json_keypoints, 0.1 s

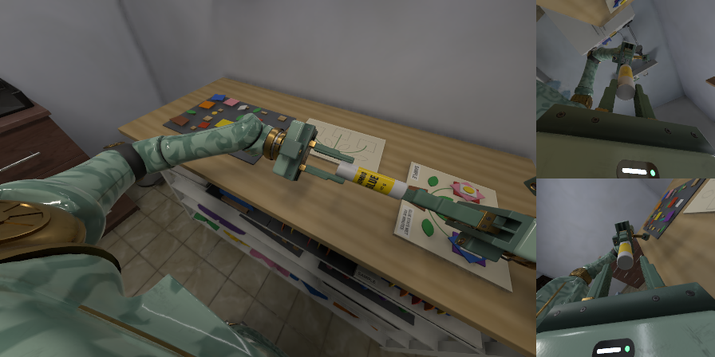R 476 -73 172, 1 100 0, 72 -1 -70, 50. L 476 46 172, 0 -100 0, 71 0 71, 29. Base. Head 32 49. Camera 205 41 414, 56 35 -75, 52 -85 0
{"right": {"points": [474.9, -193.0, 172.8, 450.9, -72.8, 196.8, 500.7, -73.3, 148.1]}, "left": {"points": [476.0, 166.1, 171.9, 493.4, 46.2, 189.9, 458.8, 46.0, 155.1]}, "base": [0.0, 0.0, 0.000], "head": [0.551, 0.850]}

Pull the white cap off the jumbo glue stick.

{"right": {"points": [475.3, -171.9, 173.3, 451.5, -51.6, 197.2, 501.3, -52.2, 148.6]}, "left": {"points": [476.2, 166.4, 172.0, 483.3, 46.4, 179.8, 469.2, 46.3, 165.6]}, "base": [-0.1, -0.1, 0.000]}
